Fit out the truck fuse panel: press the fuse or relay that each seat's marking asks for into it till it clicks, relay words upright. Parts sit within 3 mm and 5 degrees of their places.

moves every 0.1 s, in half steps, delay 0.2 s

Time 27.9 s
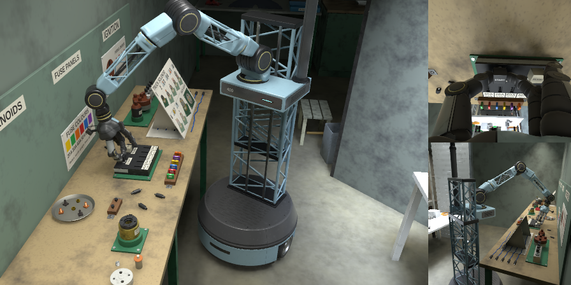C531 R406735610527596496513500599021t500477675i530603674m500522677r470595676e472597645

R500504500t500501500i500501500m500499500
Rt500499500m500501500
R501502501
R501500501t500499500i500501500
R501496501t500499500m500501500r500502499
R500484500t500495500i500503498m500504500r500505497
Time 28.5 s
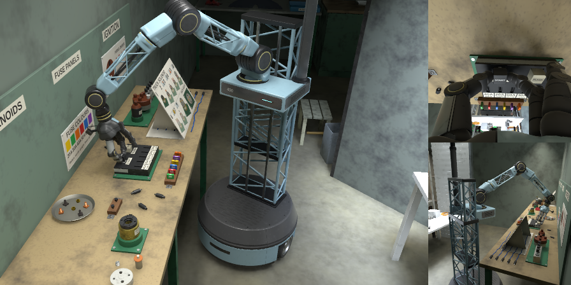C531 R406735610527596496513500599025t500475675i530603673m500524677r470595676e472597645

R501470501t500491500i500509494m500508500r500516491
R501462507i500516489m500506500r500520488
R502466517t500495501i500513491r500519488
R503480533i500507495r500514490
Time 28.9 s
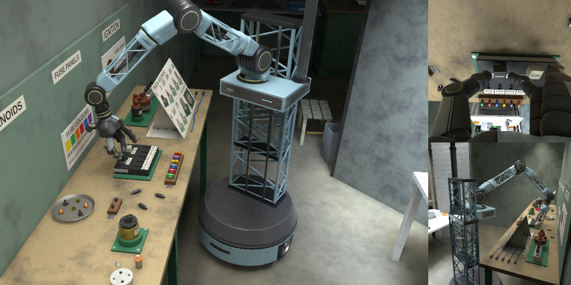C531 R406731610527596496513500599036t500470675i530607671m500529678r470605671e473595645

R507494543i500505496r500509493
R506510533i500505495r500506495
R502522517
R501528504i500505496e487512501
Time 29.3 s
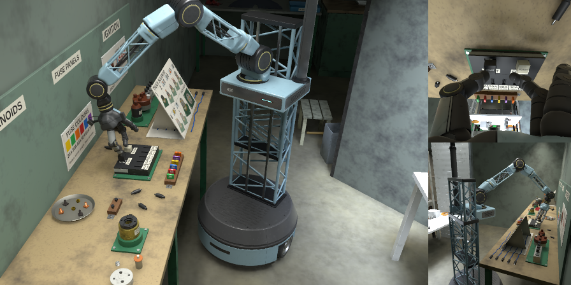C531 R407727616527596496513500599042t500466676i530617664m500531678r470621660e475590648

R503530503i500503497e487516498
R503536503t500501500e489520494
R503540503i500505496
R501534504i500508493
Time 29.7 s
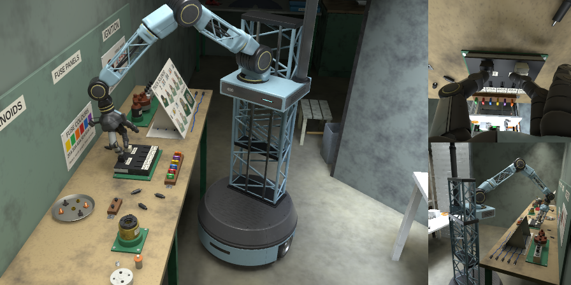C531 R407730618526596494513503599043t500465676i530618663m500531678r470624657e473590650

Ri500510492
Rt500500502i500505496
hold
R501528504t500500503
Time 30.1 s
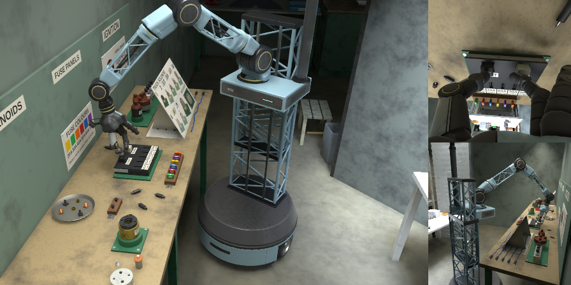C531 R407732617526596492513505599041t500467674i530623658m500531678r470624657e472591651

R501516504
R501498504511500498500
R506478500510490499500t500500502
R510458493507476502500
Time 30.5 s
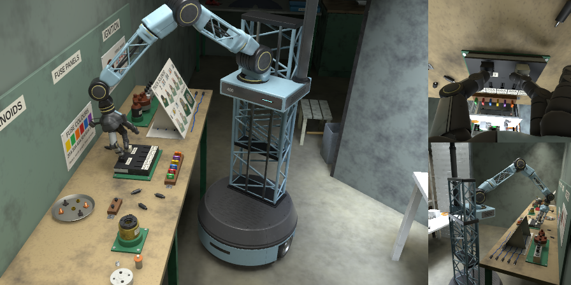C531 R407731618526596493513504599042t500466676i530625657m500531678r470624657e472590651

R522456485504454504500t500500499
R532472479503432503500
R536492474501420504500
R535498476498418504500
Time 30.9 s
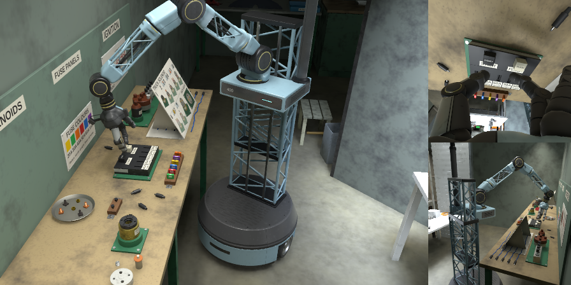C531 R410724616525597502488501599041t500466677i530624657m500531678r470624657e477587650

R535498479498420504500
R532500479498420504500
R532502479497420503500
R530500480497420503500
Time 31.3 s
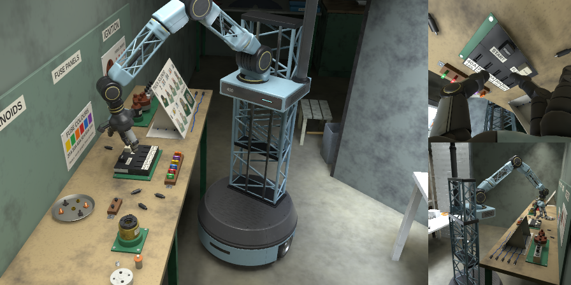C531 R416723612518598513440500580042t500466676i530624657m500531678r470624657e483584647

R529502484496420501500
R528502483496420501500e515476516
R529502484496420501500
R527500485494420500500
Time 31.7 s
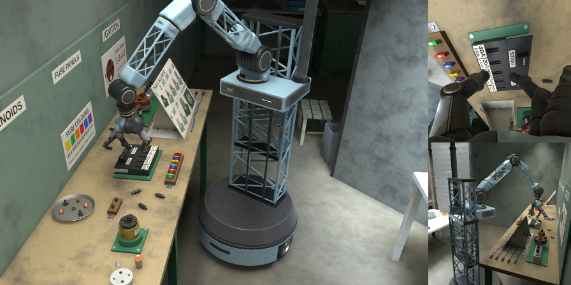C531 R422724608506598518405500532042t500466676i530624657m500531678r470624657e488579647

R526500484494420500500
R525502485494420500500
R527502485494420497500
R527500485496420496500
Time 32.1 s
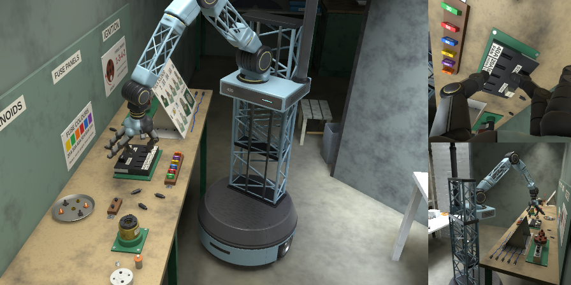C531 R428724604494599515406500466042t500466676i530624657m500531678r470624657e490574651

R526500487496420496500
R525500485496420496500
R525502485496420496500
R525502485499420496500e472498537
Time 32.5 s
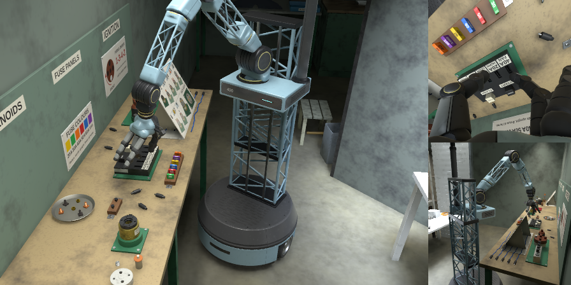C531 R434724601490599507442500419042t500466676i530624657m500531678r470624657e489571657

R525502485499420496500
R525502485500420494500
R526502484500420494500
R525500483500420494500
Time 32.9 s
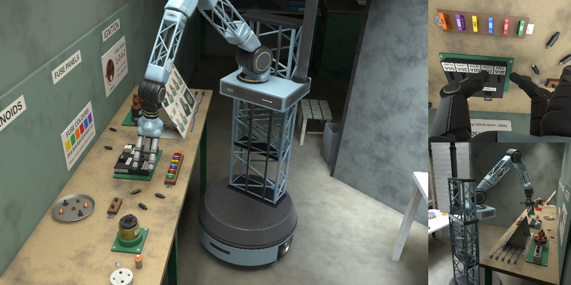C531 R438725598490600501490500400042t500466676i530624657m500531678r470624657e484570664

R526500484500418494500
R528502483502418496500
R530504480503420494500
R532502479503420494500
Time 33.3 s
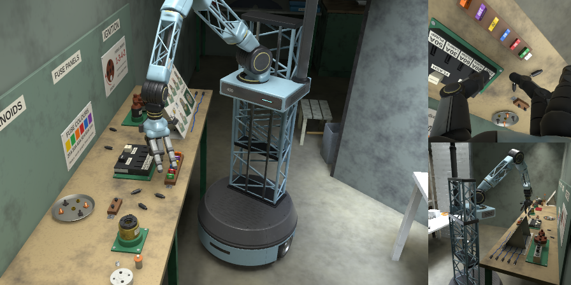C531 R445725594495600497555500417042t500466676i530624657m500531678r470624657e477572670

R532502479503420497500
R535506476503424497500
R542516472504438499500e476530489
R542528472501458499500e482530478
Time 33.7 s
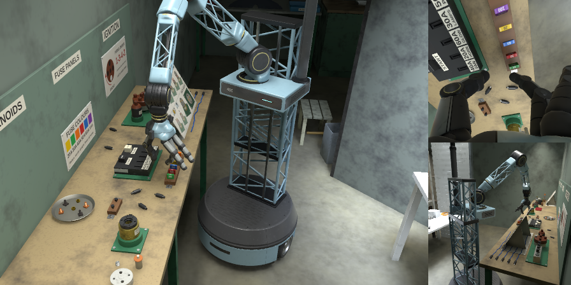C531 R451725590499600498589500455042t500466676i530624657m500531678r470624657e471577673

R529548481501478499500e486532470
R514560492e487534468
R504556499500500500500e488530475
R500536500
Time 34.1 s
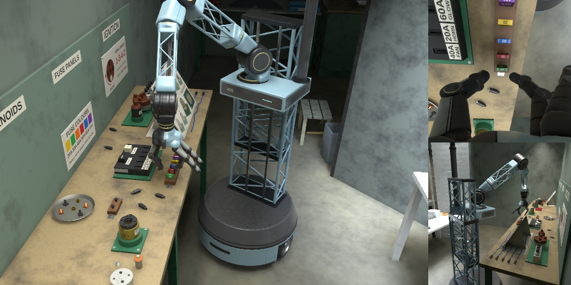C531 R459733585500600501599500488042t500466676i530624657m500531678r470624657e467583669

R501516501
R500506500
hold
hold
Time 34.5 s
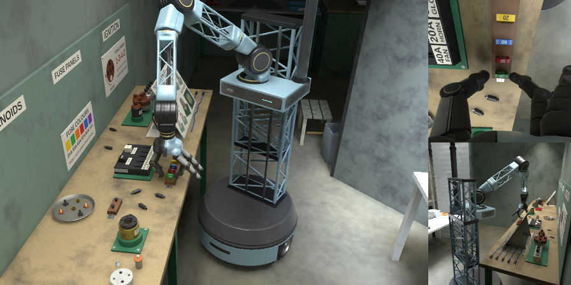C531 R459740584500600500599500488042t500466676i530624657m500531678r470624657e465588665

hold
R504500504t500504500m500497501
R508502506t500508500m500494501
Rt500511499m500491500
Rt500506500m500494500
Rt500505500m500494500
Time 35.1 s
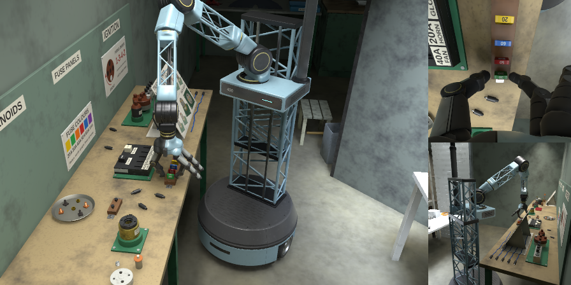C531 R460740585500600500599500488036t500469676i530624657m500529678r470624657e465588665

R499498501t500503499m500494498
R500486500t500512496i500496503m500481493r500495504
R499472501t500520492i500493506m500469486r500493506
R497450506t500522490i500493506m500467484r500492506
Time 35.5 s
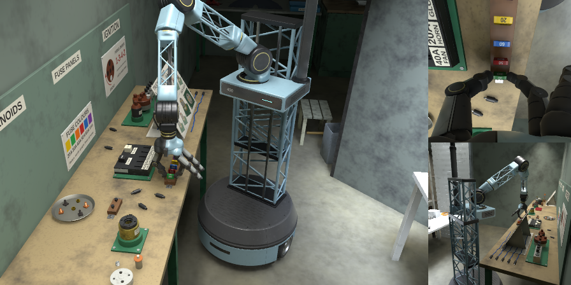C531 R460740585500600500599500488026t500475676i530624657m500524679r470624657e465588665

R491436514t500523490i500492506m500466484r500492506
R472438534t500522491i500492506r500492506
R455454555i500492506r500492505
R444478571i500492505r500492505
